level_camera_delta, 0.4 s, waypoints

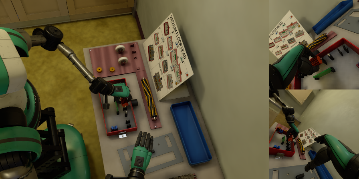R 87 1221 374, 15 77 62, 16 -64 75, 96, tips 15 -12 123, 21 106 124, 4 106 125, -13 107 122, -28 104 102. L 18 1346 651, 10 99 2, -97 11 -22, 18, tips 15 -24 124, 15 -69 126, 6 -45 62, -10 -43 56, -22 -41 51. Base. Camera 2171, 5 88 47, 100 -5 0

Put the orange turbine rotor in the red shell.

R500500500t500500500i500500500r500500500l500500500 L501511501500500500485t501491498i502511497m500500500r499500500l501501501 B500500500
